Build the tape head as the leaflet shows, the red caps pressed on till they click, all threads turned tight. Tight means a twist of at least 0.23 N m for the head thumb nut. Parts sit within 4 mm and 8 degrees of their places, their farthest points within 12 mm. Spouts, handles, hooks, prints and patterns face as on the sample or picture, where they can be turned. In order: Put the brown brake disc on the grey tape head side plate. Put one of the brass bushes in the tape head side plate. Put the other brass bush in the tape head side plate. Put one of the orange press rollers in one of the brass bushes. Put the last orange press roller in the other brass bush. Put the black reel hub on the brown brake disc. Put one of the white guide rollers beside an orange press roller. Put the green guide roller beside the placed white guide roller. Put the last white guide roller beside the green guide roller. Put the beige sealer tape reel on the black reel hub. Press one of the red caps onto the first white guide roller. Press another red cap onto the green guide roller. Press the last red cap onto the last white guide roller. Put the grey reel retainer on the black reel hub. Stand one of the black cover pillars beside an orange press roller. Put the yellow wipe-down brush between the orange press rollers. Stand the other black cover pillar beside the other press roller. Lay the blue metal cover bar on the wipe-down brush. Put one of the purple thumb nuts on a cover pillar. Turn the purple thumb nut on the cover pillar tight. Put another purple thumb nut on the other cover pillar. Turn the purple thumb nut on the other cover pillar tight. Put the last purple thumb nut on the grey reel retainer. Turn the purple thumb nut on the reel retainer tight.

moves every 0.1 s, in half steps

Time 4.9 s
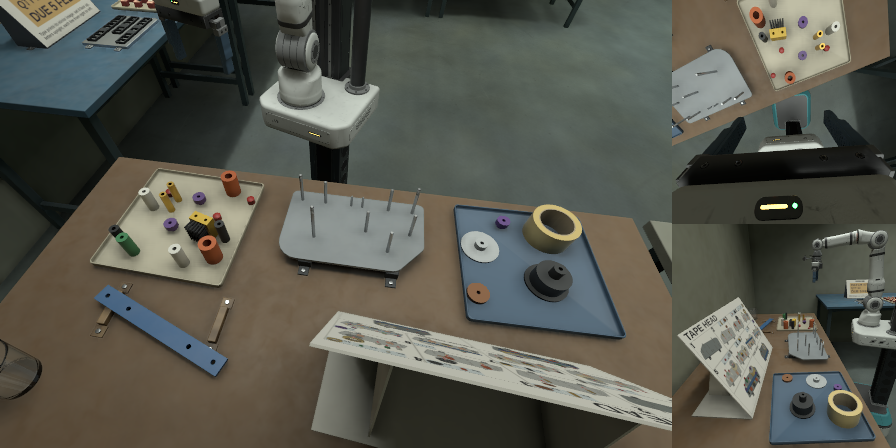C553 R434586411500600500411500545110e466524498

hold
B500500503
B500500512
B500500526
R502500500 B500500543
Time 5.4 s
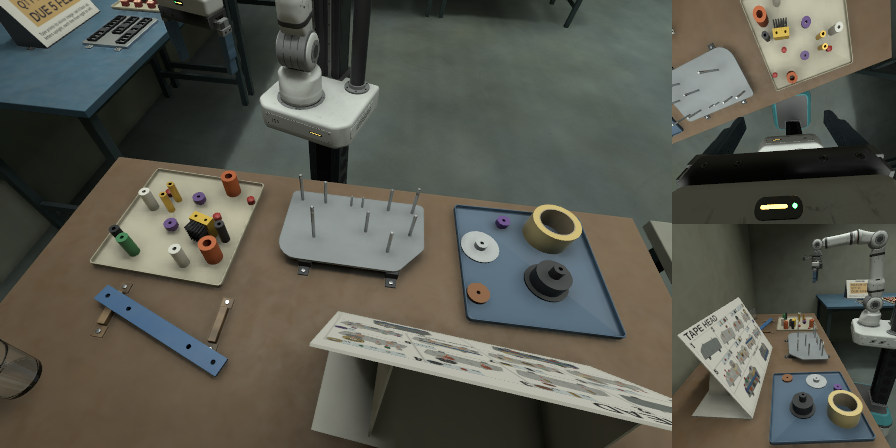C553 R436586410500600500410500543110e466524498

B500500559
R502500499 B500501573
B501501586
R502500499 B501502596
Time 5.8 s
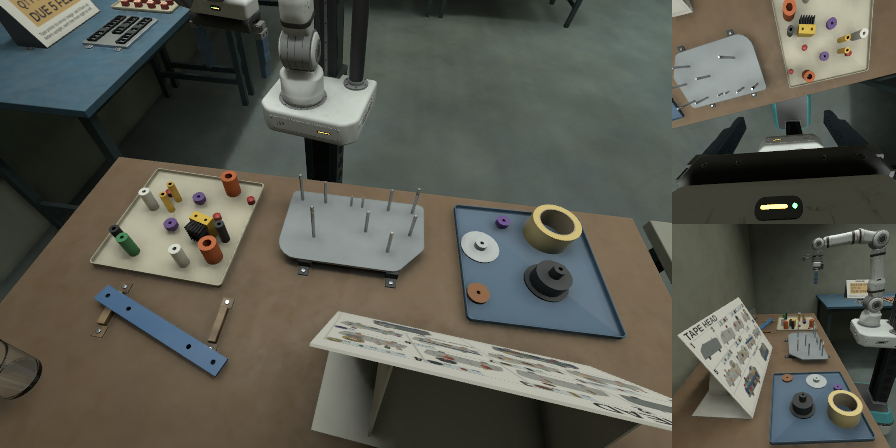C553 R452586406500600500405500531110e470524497

B501502604
B502504611
R502500499500498500500 B503504613
B501504611
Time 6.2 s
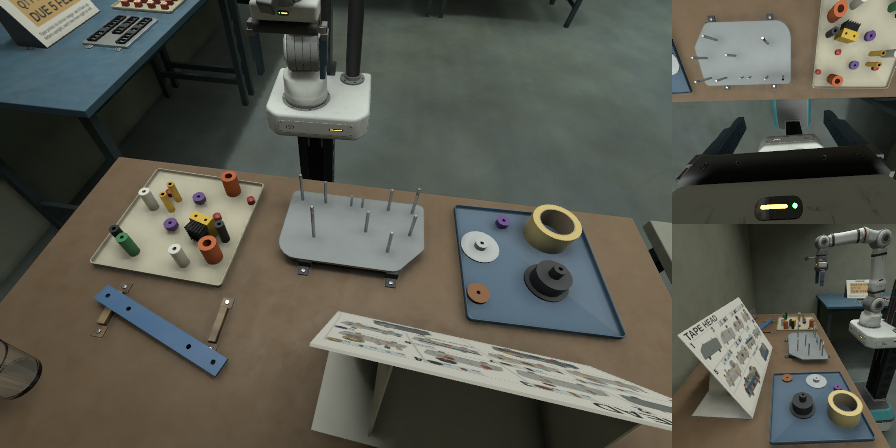C553 R482586403500600500400500505110e475524495

B500504604
B500508595
B500509586
B498507574
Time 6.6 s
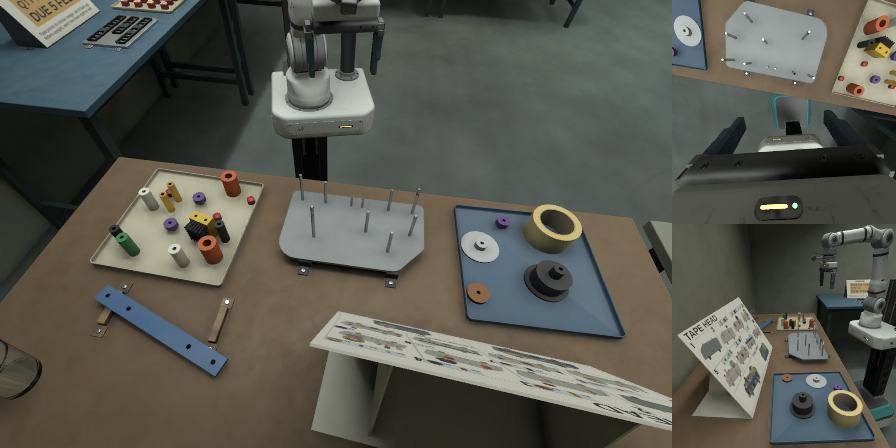C553 R505586406499600500401499485110e480524495

B499509562
R498498501 B500511544
R505504495 B500511527
R494500499500502500500 B504510516
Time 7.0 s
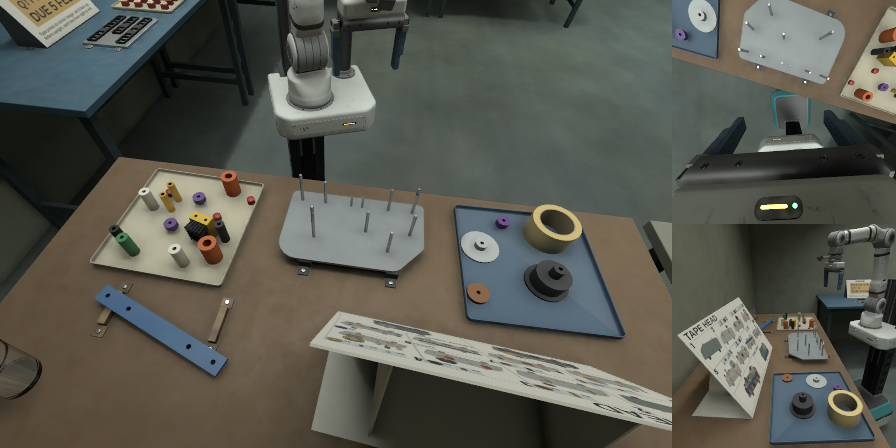C553 R514586409500600500403500476110e482524496

B514511509
R503502497 B525511502
B535509490
B542507483
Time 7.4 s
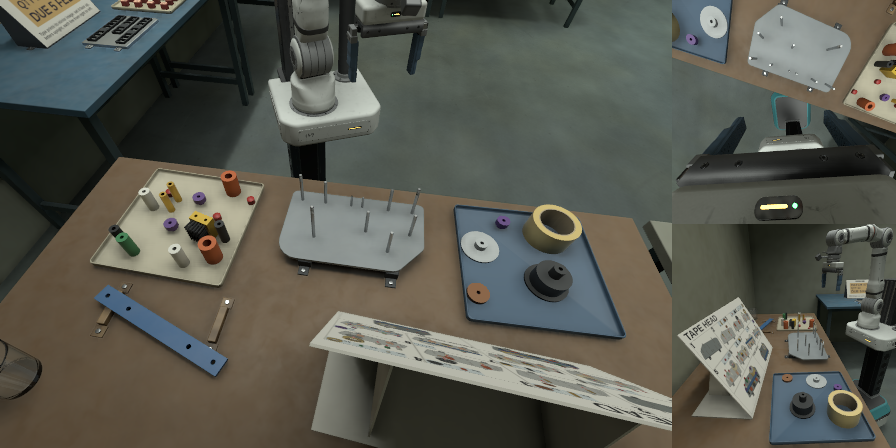C553 R522586401500600500404499472110e486524488

B544506482
R502500499 B542506482
B537505482
B529505482
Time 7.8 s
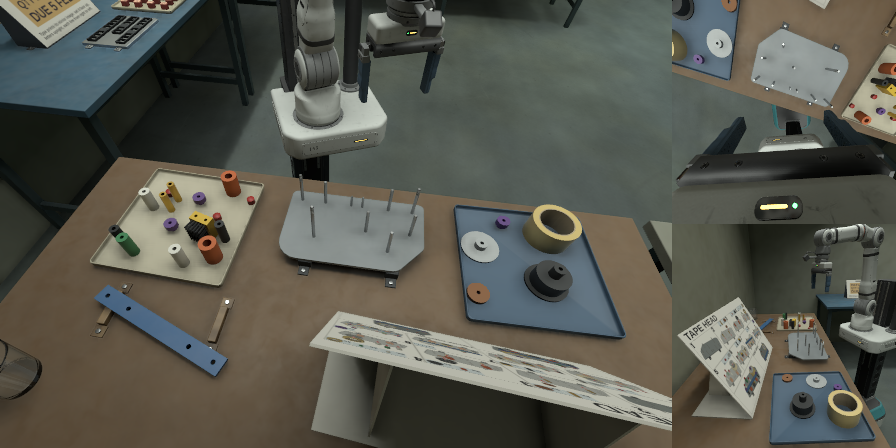C553 R526586387500600500404500472110e490524472

B518505481
hold
hold
hold
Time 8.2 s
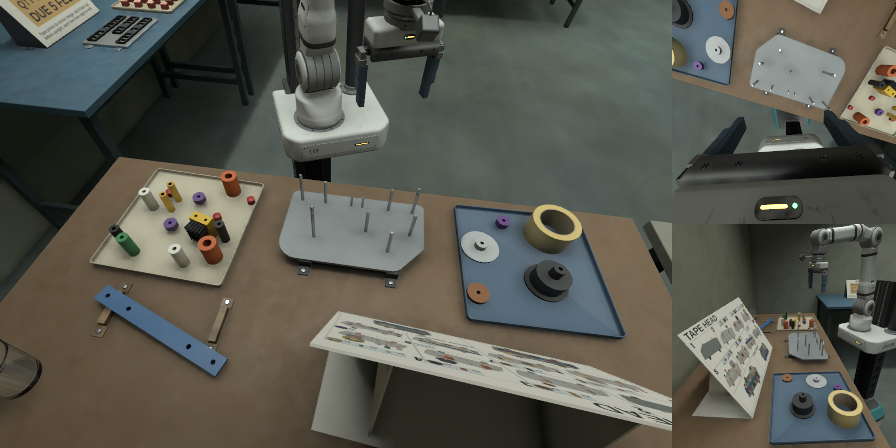C553 R525585383500600500403500475110e491524468

hold
hold
hold
hold
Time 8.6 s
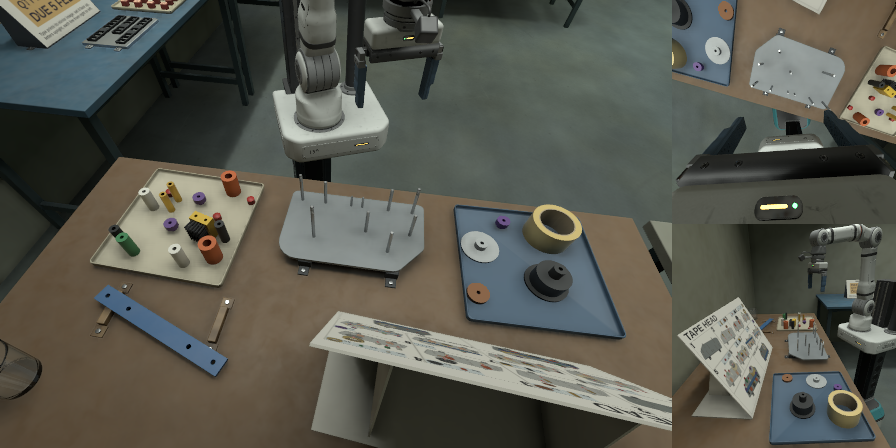C553 R524586382500600500403500475110e491524468

hold
hold
R508512494502508500500 B500500500
R520524486506520501460
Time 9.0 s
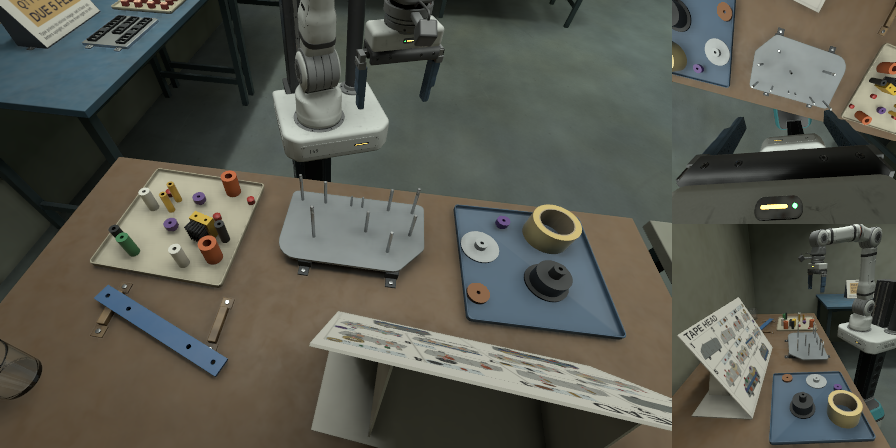C553 R525587382499600501402500479110e492524468

R535542473510532500460
R546558462512544501460
R554570455515552499461
R560574455517558498500
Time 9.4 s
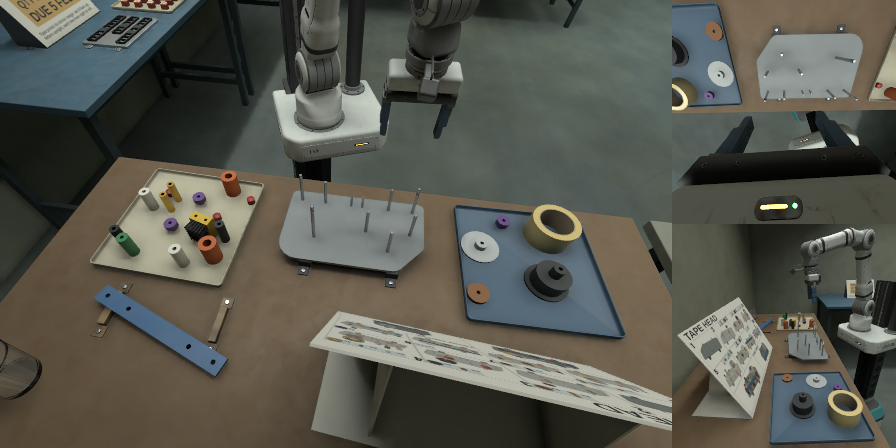C553 R536599373501599510401500512083e498527454

R564576454517560496500
R565576450515560495500
R565576450514560493500
R565574450512560491500
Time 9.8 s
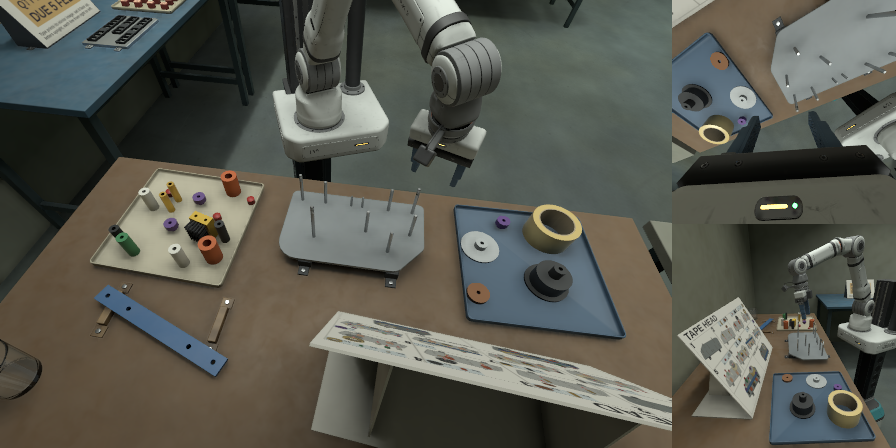C553 R549616363512597520416499554067e506535435

R565574450513560489500
R566574448511560486500
R566574448510560486500
R566574446508560485500
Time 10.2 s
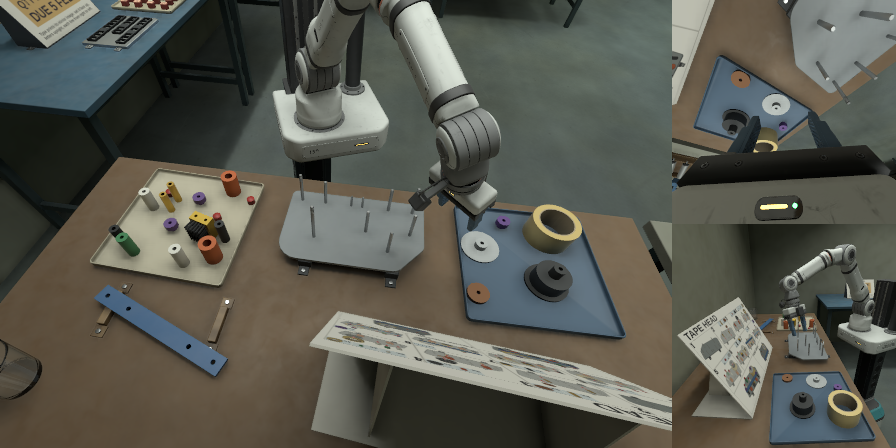C553 R563632352529594519447499585067e511545422

R566574446506560483500
R565576443504558482500
R562578445502556484500
R557582448499552485500
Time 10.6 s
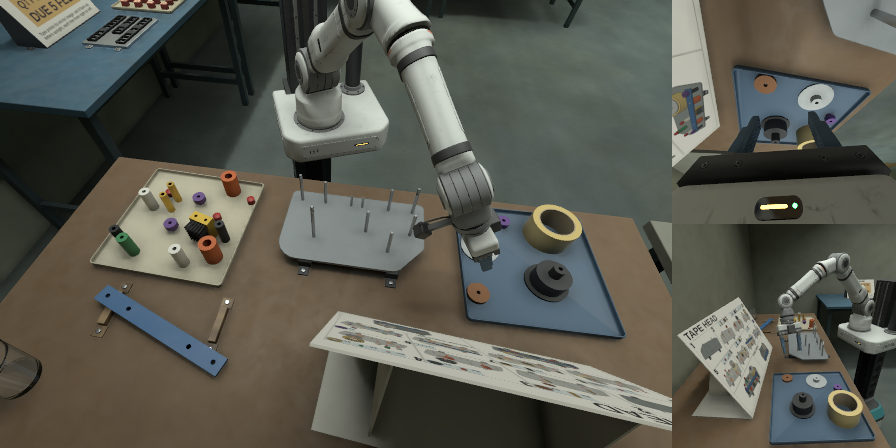C553 R577649340545589507486500599067e516555413

R547584456499546485500
R537584466498538489500
R524574475497526493500
R514562485497514495500
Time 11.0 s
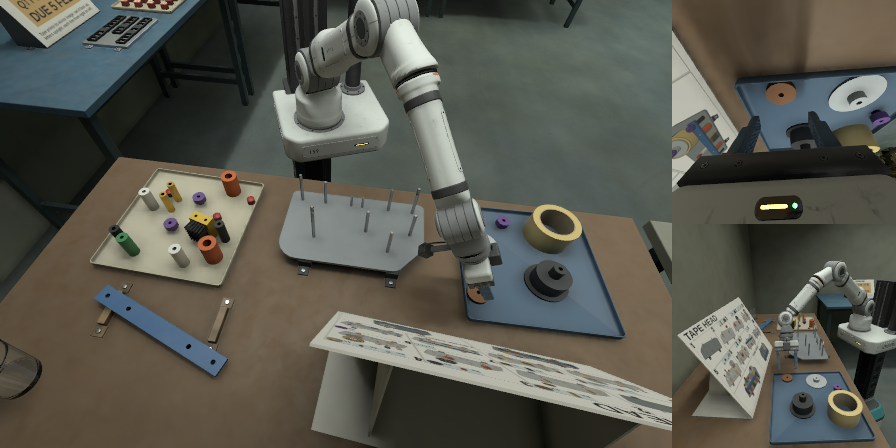C553 R584666333551586495510500600067e521564406

R506544493
R502528499499502498500
R502512500
hold
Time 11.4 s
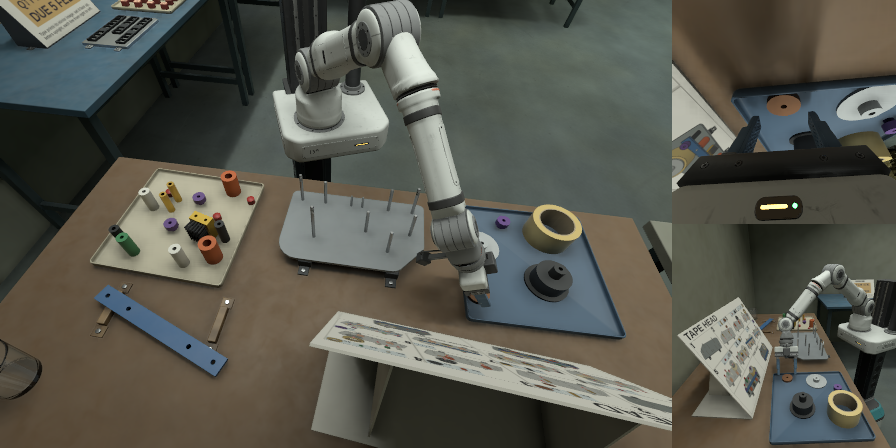C553 R585671332552585494511501599067e522568404

hold
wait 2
R500512502
R500524502
R501528502
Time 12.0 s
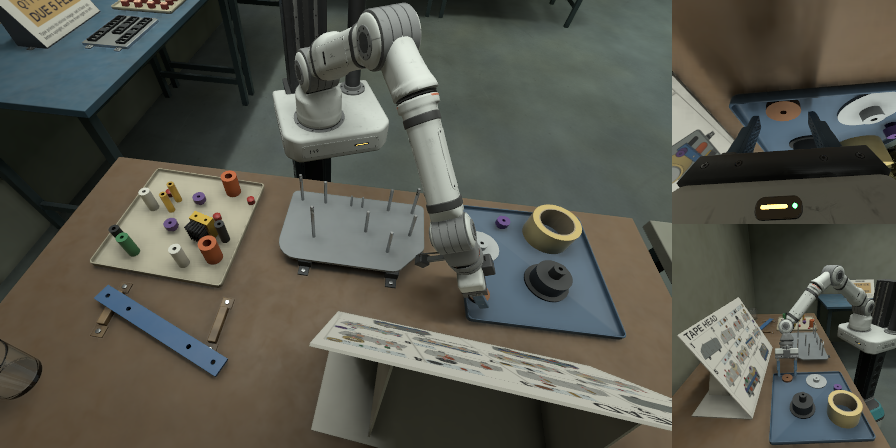C553 R585674333552585494511501599067e522569403

R502522500
R500512500
hold
hold
hold
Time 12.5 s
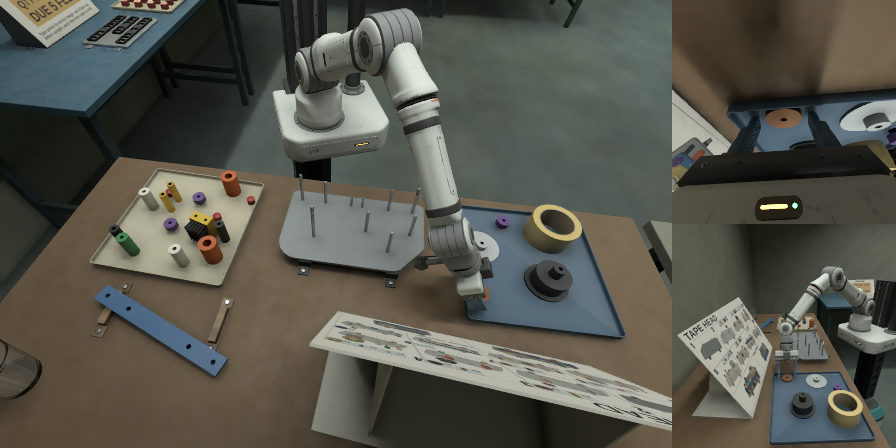C553 R585676333552585494511501599067e523570402

R500500500502500500460
R500500500502500500460
R500500500500500500460
hold
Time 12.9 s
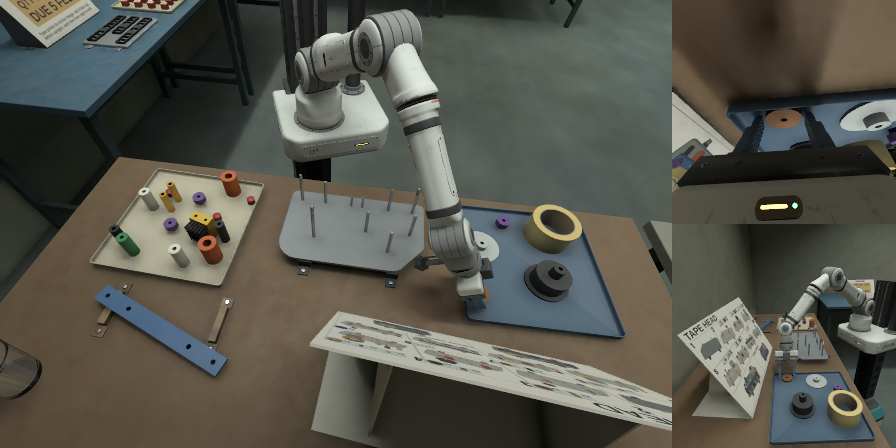C553 R585677333552585494511500599052e523571402

R500498502500500500460
R500498500500500500460
R500498500500500500490
R500500500500500500490
R500500500500500500490
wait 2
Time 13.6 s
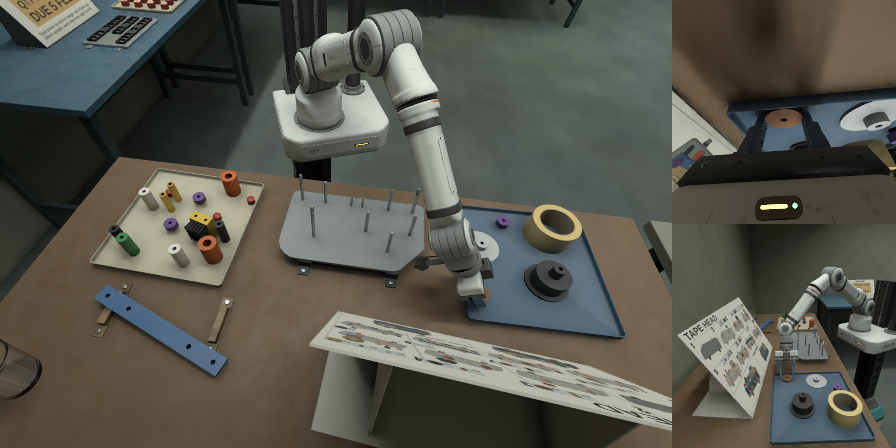C553 R585676333552585494511500599049e523571402

hold
hold
R500482502
R498462501
R486438505500498500500
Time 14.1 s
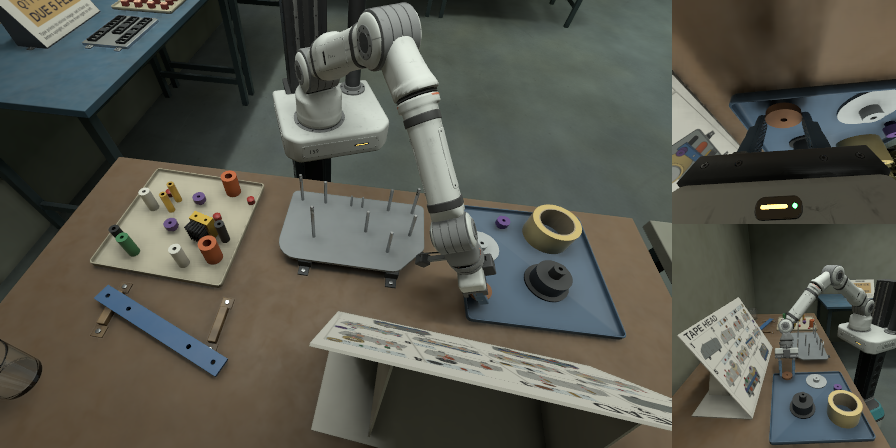C553 R585671333552585494511500599049e522569404

R471426512500492500500
R444426522500484500500
R419436530500478500500
R405450535500476500500
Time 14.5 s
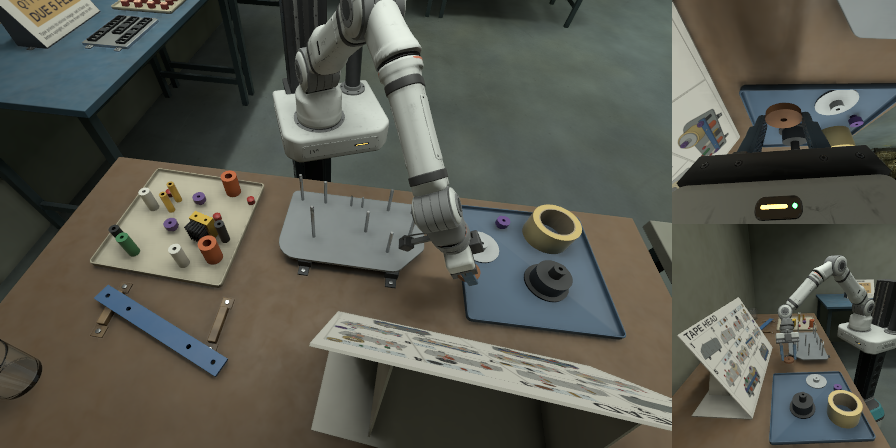C553 R571657338553585500499501600049e514558409

R399460538502474500500
R397464537502472500500
R397466537502472500500
R396468539501474502500
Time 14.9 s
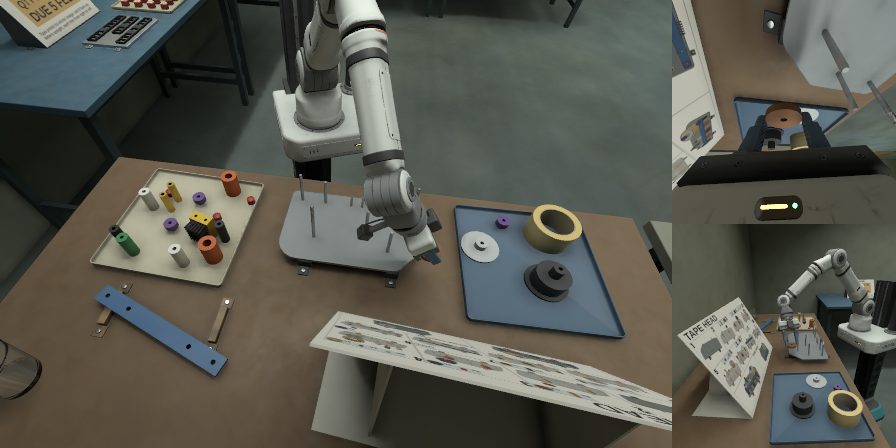C553 R550649346551585510480500598049e503549414

R396468541500474502500
R394468539500472500500
R394468539502472500500
R394470539502472500500
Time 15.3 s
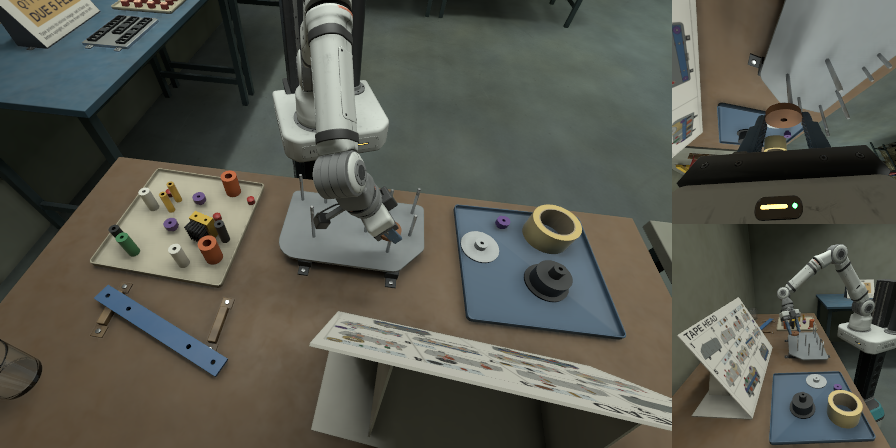C553 R531643353549585519464500593049e493543419

R394468539502472500500
R394468539502472500500
R395470537500472502500
R397476537500472502500
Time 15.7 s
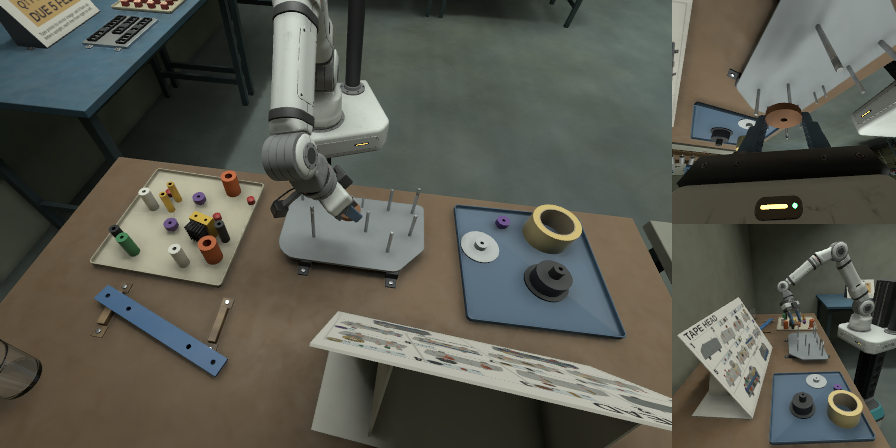C553 R509637361544585528446500584049e485540424

R401482536502474500500
R415496529502478500500
R433508521500482500500
R459516515
